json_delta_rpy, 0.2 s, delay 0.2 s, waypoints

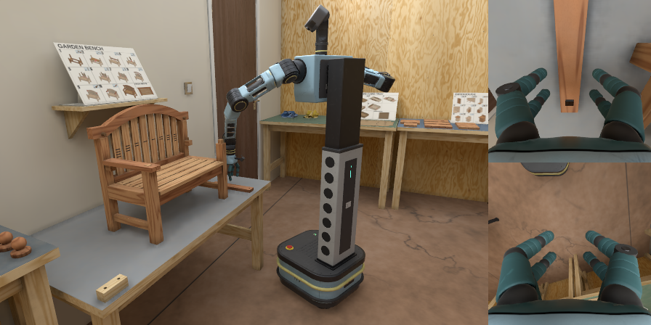R 215 -471 495, 0 0 -100, 100 -1 0, 44, tips 19 -30 131, 19 30 131, -19 30 131, -19 -30 131. L 403 348 76, -1 0 -100, -39 92 0, 64, tips 18 40 131, 19 -40 131, -19 -40 131, -19 41 131. Base. Camera -1005 1375 648, 75 -60 -27, -63 -78 -3

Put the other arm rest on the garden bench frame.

{"right": {"position": {"x": 0.2, "y": 0.0, "z": -0.1}, "thumb": {"thumb_x": 0.0, "thumb_y": -0.1, "thumb_z": 0.0}, "middle": {"middle_x": 0.0, "middle_y": 0.1, "middle_z": 0.0}, "ring": {"ring_x": 0.0, "ring_y": 1.5, "ring_z": 0.0}}, "left": {"position": {"x": -0.5, "y": -0.4, "z": -14.3}, "rotation": {"roll": 0.1, "pitch": -0.2, "yaw": 0.0}, "thumb": {"thumb_x": 0.0, "thumb_y": 0.2, "thumb_z": 0.0}, "index": {"index_x": 0.0, "index_y": -0.1, "index_z": 0.0}, "middle": {"middle_x": 0.0, "middle_y": -0.1, "middle_z": 0.0}, "ring": {"ring_x": 0.0, "ring_y": 0.3, "ring_z": 0.0}}, "base": {"forward": 0.3, "left": -0.7, "turn_left": 0.0}}
